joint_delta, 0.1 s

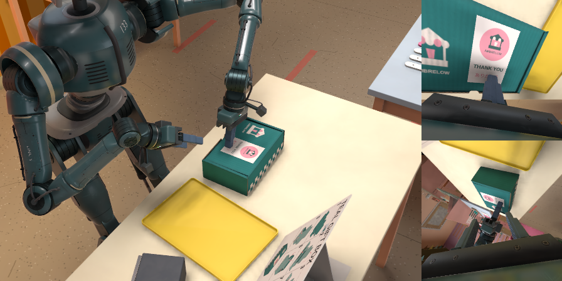R joints 22 24 -35 129 -130 71 -54, 388 15 189, 33 77 -55, -80 -9 -59, 60. L joints 102 48 -126 114 92 -48 70, 407 163 88, 4 -25 -97, 13 -96 26, 0. Torso joints 380. Base. Camera 1135 -759 1179, -48 56 -68, 77 63 -3

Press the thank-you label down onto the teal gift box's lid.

R501499499498499499500500 L496498499496500502498500 B500500500
